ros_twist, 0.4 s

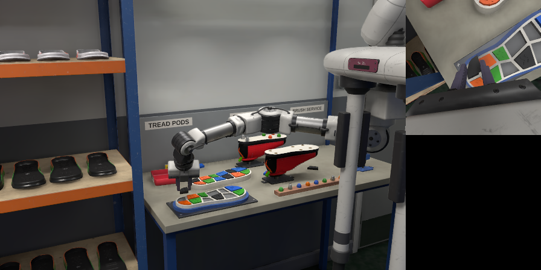R 411 640 78, 47 -3 -88, -7 -100 0, 30. Base. Camera -907 768 597, 96 -15 -23, -16 -99 -2

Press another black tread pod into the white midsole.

twist: {linear: {x: -0.011, y: 0.023, z: -0.022}, angular: {x: -0.01, y: 0.00, z: 0.00}}
gripper: {position: 0.019}
cmd_vel: {linear: {x: 0.000, y: 0.000}, angular: {z: 0.000}}
